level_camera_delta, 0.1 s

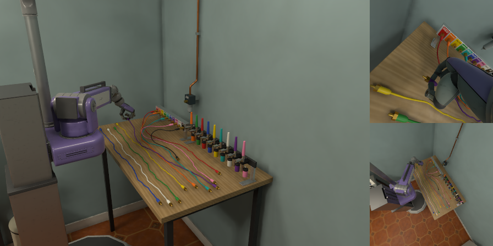R -374 688 1801, -10 99 -3, 92 11 37, 0, tips 17 38 104, 19 57 103, 7 31 72, -8 28 66, -17 31 57. Base. Camera 742, 0 36 93, 100 0 0

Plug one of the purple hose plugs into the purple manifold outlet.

R529449485500527501500t504524481i505479483m500501498r500501498l500500500 B500500500
